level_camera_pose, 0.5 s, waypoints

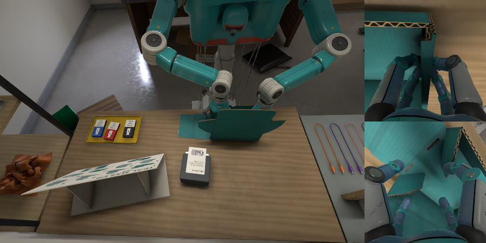R 112 722 458, -1 100 -8, 100 0 -5, 79, tips 0 -49 123, 43 0 123, 0 44 123, -45 0 123. L 308 772 452, -1 99 -11, 74 8 67, 10, tips 0 12 122, 11 0 122, 0 -12 123, -12 0 122. Base. Camera 810, -6 85 52, 100 7 0
R528681364499600492600500495079t500500500i500500500m500500500r500500500 L577693363499599489574508567010t500500500i500500500m500500500r500500500 B500500500

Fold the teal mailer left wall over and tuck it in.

R526677364499600492600500495056t500512499i482500497m500482497r520500497 L577694363500599490574507567000t499479486i468499473m497535469r535499469
